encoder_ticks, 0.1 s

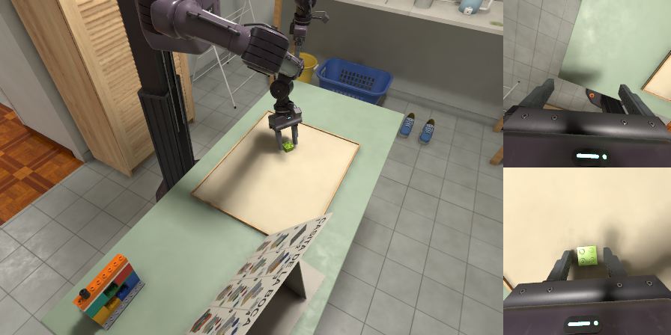R joints 85 18 -123 98 -70 -26 40, 434 -134 33, 23 -26 -94, -73 -68 1, 54. L joints -47 130 28 121 -55 9 149, 403 282 177, 0 0 -100, 0 -100 0, 110. Torso joints 798. Base. Camera 478 -962 795, -14 66 -74, 97 22 1
3011,2254,653,3165,1253,1758,2503,54,1509,3523,2367,3422,1426,2155,3743,110,798,0,0,2048

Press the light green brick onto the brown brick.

3005,2251,651,3160,1259,1754,2501,54,1509,3523,2367,3422,1426,2155,3743,110,798,0,0,2048
